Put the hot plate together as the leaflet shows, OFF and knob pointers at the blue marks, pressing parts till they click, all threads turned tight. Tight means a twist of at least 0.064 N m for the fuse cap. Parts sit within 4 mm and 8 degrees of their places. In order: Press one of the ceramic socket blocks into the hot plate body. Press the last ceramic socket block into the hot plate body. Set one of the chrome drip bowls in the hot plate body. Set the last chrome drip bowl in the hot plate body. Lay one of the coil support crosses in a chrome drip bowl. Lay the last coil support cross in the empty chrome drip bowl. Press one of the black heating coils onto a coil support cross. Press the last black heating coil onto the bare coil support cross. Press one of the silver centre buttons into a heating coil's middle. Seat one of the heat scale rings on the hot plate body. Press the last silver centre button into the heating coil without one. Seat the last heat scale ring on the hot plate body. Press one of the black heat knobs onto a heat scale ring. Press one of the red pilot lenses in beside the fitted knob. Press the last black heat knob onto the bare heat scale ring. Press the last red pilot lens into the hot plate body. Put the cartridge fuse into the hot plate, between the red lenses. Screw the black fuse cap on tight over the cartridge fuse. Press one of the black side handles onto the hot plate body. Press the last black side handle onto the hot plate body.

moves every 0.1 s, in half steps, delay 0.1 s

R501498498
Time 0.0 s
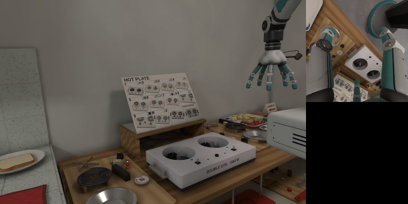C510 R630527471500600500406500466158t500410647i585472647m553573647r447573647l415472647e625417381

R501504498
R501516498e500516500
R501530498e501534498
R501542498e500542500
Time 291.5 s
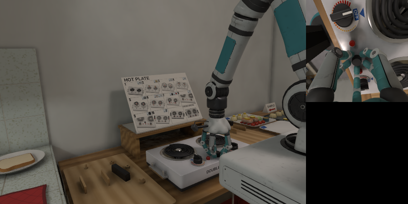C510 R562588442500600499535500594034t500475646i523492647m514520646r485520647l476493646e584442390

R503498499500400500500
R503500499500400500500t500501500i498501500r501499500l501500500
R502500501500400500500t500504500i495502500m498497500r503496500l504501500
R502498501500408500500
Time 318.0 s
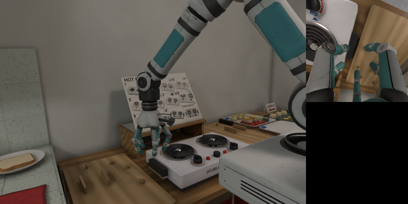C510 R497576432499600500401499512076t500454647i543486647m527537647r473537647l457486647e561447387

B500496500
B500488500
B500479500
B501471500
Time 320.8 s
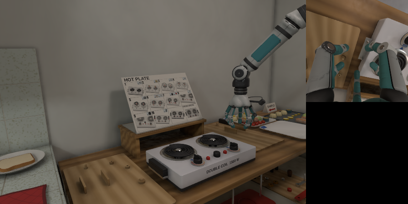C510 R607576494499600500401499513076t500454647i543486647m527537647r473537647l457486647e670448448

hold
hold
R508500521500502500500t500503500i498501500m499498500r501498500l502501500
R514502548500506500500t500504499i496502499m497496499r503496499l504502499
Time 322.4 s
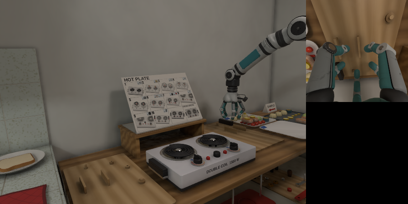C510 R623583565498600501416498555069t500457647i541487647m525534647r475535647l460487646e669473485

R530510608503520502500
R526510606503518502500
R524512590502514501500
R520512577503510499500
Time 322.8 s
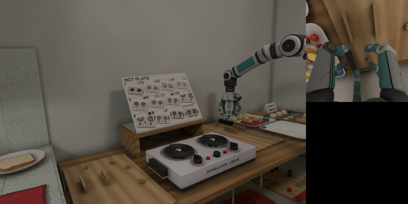C510 R628586587498600502425497566069t500457647i541487647m525534647r475535647l459487646e671493498

R515514557503506499500
R511520537502504501500
R507522520
R503518506
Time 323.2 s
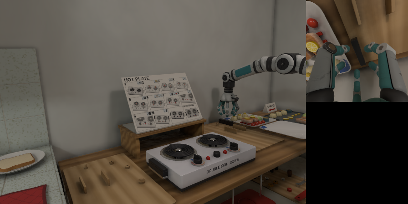C510 R630590597498600502427497568069t500457647i541487647m525534647r475535647l459487646e671509503

R501510498
R501502498
hold
hold
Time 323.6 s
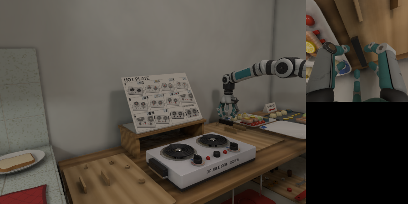C510 R630592597498600503427497568069t500457647i541487647m525534647r475535647l459487646e671510503

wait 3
R502498497
hold
hold
R502498497
hold
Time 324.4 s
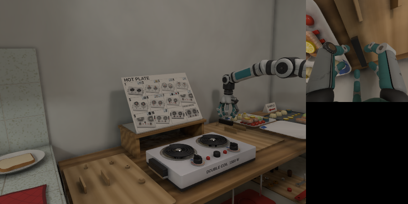C510 R630592597498600503427497568069t500457647i541487647m525534647r475535647l459487646e671510503

hold
R502516501502496501500
R502532504504494500500
R503534502
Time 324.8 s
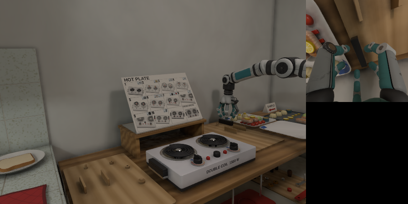C510 R630595598498600504426496567069t500457647i541487647m525535647r475535647l459487646e671511503

R503526499
hold
R502502497
R502498497t500502500i498501500m499499500r501499500l501501500
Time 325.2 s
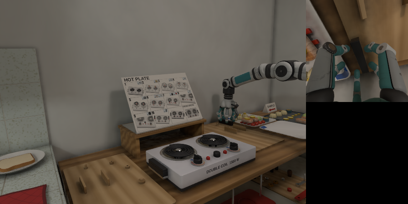C510 R630599598498600505425495566069t500457647i541487647m525535647r475535647l459487646e671513504

Rt500505500i495502500m497496500r503496500l504502500
Rt500505500
Rt500505500i495501500m497496500r503496500l504501500
Rt500505500i495501500m497496500r503496500l504501500
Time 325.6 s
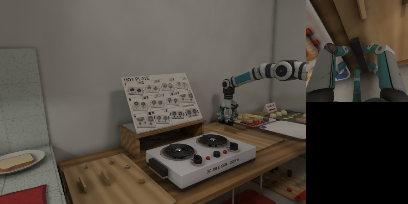C510 R630600598498600505425495566061t500462647i537488647m523531647r477531647l463488646e671513504

Rt500505500i495501500m497496500r503496500l504501500
Rt500505500i495502500m497496500r503496500l504501500
Rt500505500i495502500m497496500r503496500l504501500
Rt500505500i495502500m497496500r503496500l504501500
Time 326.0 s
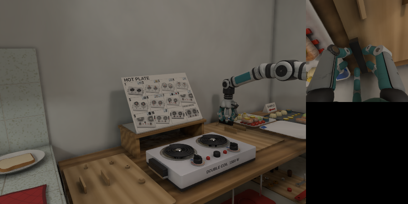C510 R630600598498600505425495566050t500468647i531490647m520527647r480527647l467489646e671513504

Rt500505500i500500499m500499500r503496500l504501500
Rt500506500r503496500l504501501
Rt500506499i500499499r504495499l504501500
Rt500506499l505502500
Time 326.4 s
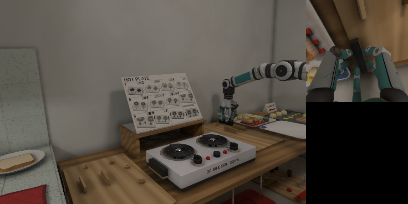C510 R630600598498600505425495566043t500473647i532490646m520526647r483523647l472491647e671513504

Rt500506499i500499500r504496499l505502499
Rt500506500m499500500r504496500l505502500
Rt500506500l504502500
Rt500506500r504496500l504501501
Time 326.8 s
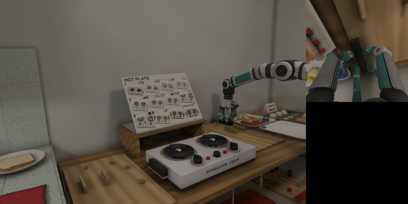C510 R630600598498600505425495566037t500478647i533490647m520527647r485519647l477492646e671513504

Rt500507499r504495499l505501500
Rt500508499r505495499l505502500
Rt500508498r505495499l506502499
Rt500508499r505496500l505502500
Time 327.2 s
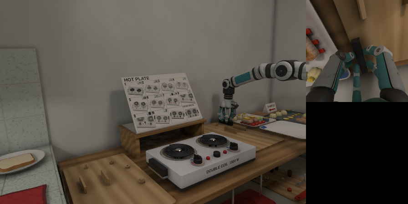C510 R630600598498600505425495566031t500483648i534491647m521527647r488515647l482494647e671513504

Rt500508498r505495499l505502500
Rt500508499r505495499l505502500
Rt500509498i498498500r505494499l506502500
Rt500509498r505495499l506502500
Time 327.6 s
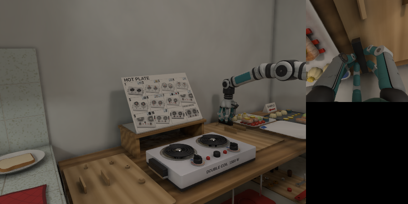C510 R630599598498600505425495566025t500488649i535492647m522528648r491511648l488496647e671513504

Rr505494499l506502500
Rr506493501l508502501
Rt500508495i493499498m494494497r507492497l509503497
Rt500513492i486501495m490488494r509488489l514504489
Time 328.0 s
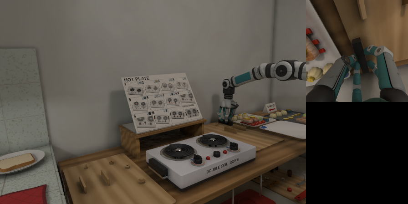C510 R630599598498600505425495566023t500489650i535492647m523528648r493509651l490497651e671513504

Rt500518489i479503492m485483491r513483482l520507483
Rt500519489i479504492m485483491r513483483l520507484
Ri480503492l519506486
Rt500517490
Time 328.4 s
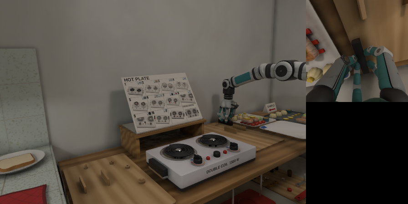C510 R630600598498600505425495566020t500492648i533494646m522527647r494509648l492498647e671513504

hold
hold
R502472497
R501450491
R497452470501500503500
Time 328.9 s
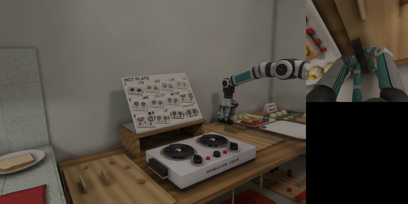C510 R630594598498600505425495566020t500492648i533494646m522527647r494509648l492498647e671509503

R491472448
R488478437499500502500
R483480425496500502500
R479482409497500505500
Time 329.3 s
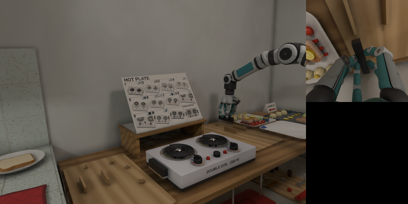C510 R627590584496600504425494566020t500492648i533494646m522527647r494509648l492498647e671489496

R477482394497500505500
R474480383494500506500
R475482381494502506500
R474482383496502507500
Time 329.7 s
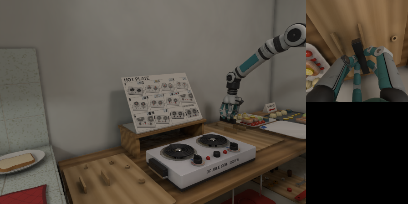C510 R620586556491600502426492567020t500492648i533494646m522527647r494509648l492498647e670470483

R474482383495500509500
R474482383493500508500
R475482384493500508500
R475482384493500508500
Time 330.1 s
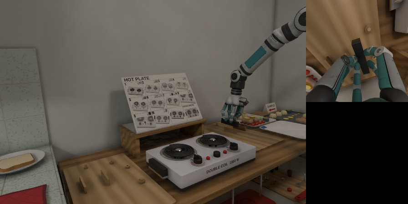C510 R614582533486599499427490567020t500492648i533494646m522527647r494509648l492498647e671457469

R475482384493500508500
R474482383496500507500
R474486385496500507500
R477496394495500504500
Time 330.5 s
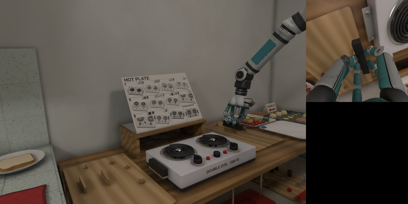C510 R608579507481598496428488568020t500492648i533494646m522527647r494509648l492498647e673449455

R482510413496500502500
R488526445496500502500
R496532475
R501528491499500502500
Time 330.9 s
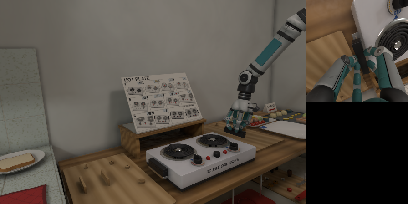C510 R605584493480598495428489568020t500492648i533494646m522527647r494509648l492498647e671449452

R501518498
R503506499
hold
hold
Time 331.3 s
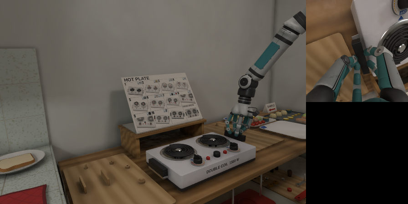C510 R605587493479598495428488568020t500492648i533494646m522527647r494509648l492498647e670449453

hold
hold
hold
R502498501
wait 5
R503500499499500502500
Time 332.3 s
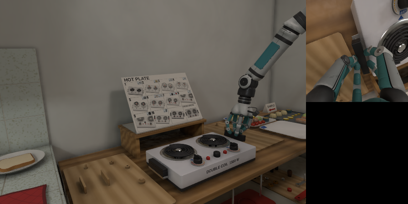C510 R605587493479598495428488568020t500492648i533494646m522527647r494509648l492498647e670450453

R502504497498500503500
R503508495496498502500
R501508494496498502500
R500508496
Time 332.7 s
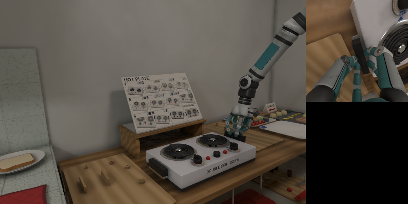C510 R604589492478597492428489568020t500492648i533494646m522527647r494509648l492498647e669450454

R502508497499500502500
R501504498
R498500499
R499500497
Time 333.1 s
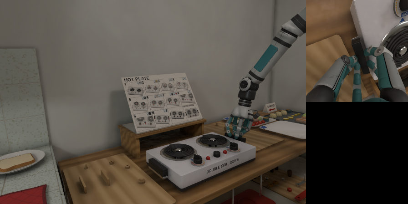C510 R604590492477597492428489568020t500492648i533494646m522527647r494509648l492498647e668451455

hold
R503500499
R504504500
R504504500
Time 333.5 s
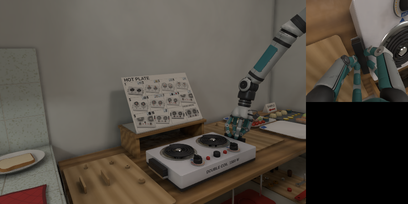C510 R604591492477597492428489568020t500492648i533494646m522527647r494509648l492498647e668451455

hold
hold
Rt500516490r512483486l518505487
Rt500505495i487501495m489489494r505492492l507501493
Rt500482501i498497499m496498498r492510498l486494499
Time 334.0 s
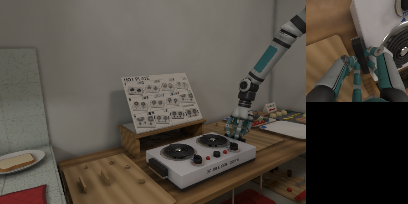C510 R604591492477597492428489568020t500491647i533494646m522527647r494509648l491498647e668452455

Rt500469500i505495501m501505500r483523499l471490500
R503500499t500473500i506494501m502507500r483525501l471491501
Rt500478497i507494501m503508500r486522500
Rt500492498i507494501m502506500r494509500
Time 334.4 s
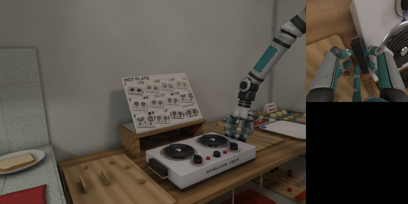C510 R604591492477597492428489568062t500461647i535490646m524532646r477531647l464489647e668452455

Rt500497500i508494501m501502500r498502500
Rt500501501i508494502m500499500
Ri508495502r501499500
hold
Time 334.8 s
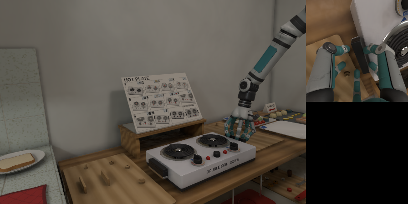C510 R604591492477597491428489568067t500459647i537487645m524533646r476534646l461488647e668452455

Ri508496502
Ri509496503
R502498497501500498500
R501488498505500487500i510496503
R498478499510500476500t500502500i506498502m499499500r501499500l502500500
R496476502510500471500t500505500i500501500m497496500r503496500l505501500
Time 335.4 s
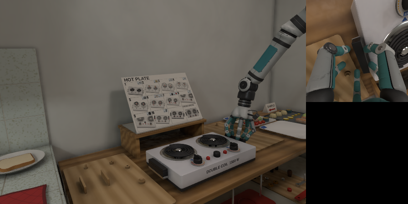C510 R604589492486599495427493568066t500459647i544484648m524533646r476533646l461488647e667451453

R499480506510500471500t500508500i497502499m495494500r505493500l508502500
R501492505508500482500t500510500i498502499m494492500r506492500l510503500
R503500502t500505500i499501499m497496500r503496500l505502500
R504504498t500504500m498496500r503496500l505502500
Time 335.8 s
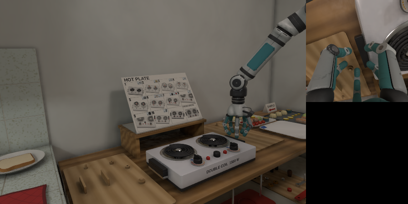C510 R604587493500600500426500568048t500469647i541486647m519526646r481526646l470490647e664452452

R503508499t500503499i495502499m498497499r502497499l504501499
R503514499t500509496i485505496m493490495r507489495l513504495
R503518499t500501500i498501500m499499500r501499500l501500500
R501516498t500498501i498501501
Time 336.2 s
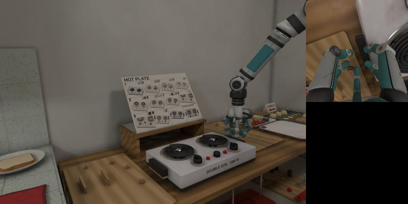C510 R604591493500600500426500568033t500475644i532489644m514520644r486519644l478493644e662454453

R503512499i500500502
R503518499
R503520499
R504520500i501501503
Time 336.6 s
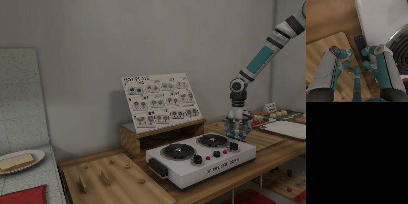C510 R604591493499600500426499568038t500471646i530489644m513520643r483523646l473491646e662454454

hold
hold
R506498501t500495500i503501504m509509504r496504500l494498500
R506472501t500491500i507500504m513514504r494507500l491497500
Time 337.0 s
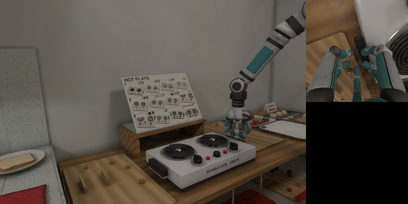C510 R604591493498600499426500568039t500471646i530489644m513520644r483523646l473491646e662454453

R505436499t500489500i511497503m513516502r493509500l489497500
R510406494t500489500i510497500m508511500r493510500l489497500
R532402481t500489500i510496499m505508499r493510500l489496500
R554412471t500489500i510496499m504506499r493510500l488496500
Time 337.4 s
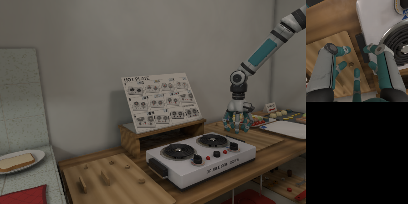C510 R606576492499600500426499568070t500458646i541487647m527536647r476533646l461487647e672446446

R573430462t500489500i511496499m505507500r493510500l488496500
R584446456t500489500i510497500m506508500r493509500l489497500
R586458456i507498500
R581468457t500496500
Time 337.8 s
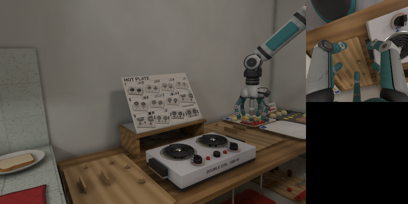C510 R624561483499600501426499568097t500443646i553483647m533545646r467545646l447483647e691438433

R571476463
R557480471r500501500
R540484479
R526490487
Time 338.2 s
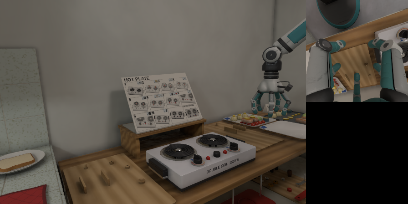C510 R636556476499600501426499568100t500442646i555482647m534547646r466547646l445482647e704436424

R515496495
hold
hold
hold
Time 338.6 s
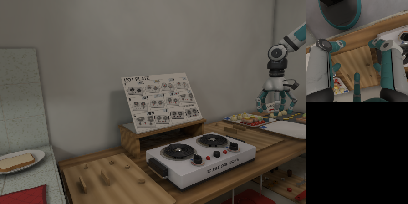C510 R638556475500600500426500568100t500442646i555482647m534547646r466547646l445482647e705436423

hold
hold
hold
hold
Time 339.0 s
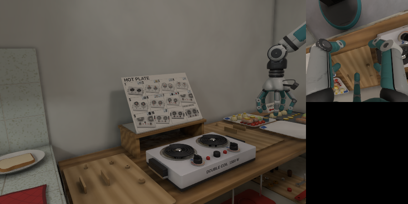C510 R638556475500600500426500568100t500442646i555482647m534547646r466547646l445482647e705436423

hold
hold
hold
hold
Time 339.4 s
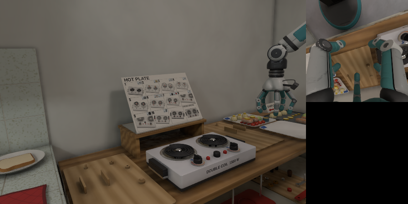C510 R638556475500600500426500568100t500442646i555482647m534547646r466547646l445482647e705436423

done
